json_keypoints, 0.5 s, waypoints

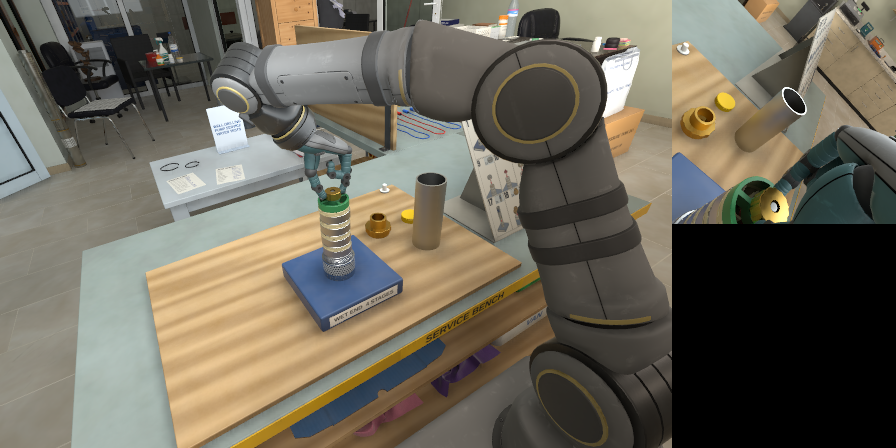R 461 68 999, 0 0 -100, -7 -100 0, 13, tips 12 22 104, 12 57 105, 6 38 53. Base. Camera 7 295 1273, 74 -37 -56, -49 -87 -7
{"arm": {"points": [460.7, 67.8, 1119.4, 462.0, 83.9, 999.4, 459.7, 51.2, 999.5], "thumb": [11.8, 21.9, 103.8], "index": [12.4, 56.8, 105.2], "middle": [5.8, 37.9, 52.9]}, "base": [0.0, 0.0, 0.000]}

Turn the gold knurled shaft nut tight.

{"arm": {"points": [460.8, 66.4, 1120.5, 444.5, 80.2, 1000.6, 476.5, 53.8, 1000.4], "thumb": [12.0, 15.8, 104.0], "index": [12.2, 63.7, 105.3], "middle": [5.8, 36.9, 57.9]}, "base": [0.1, 0.1, 0.000]}
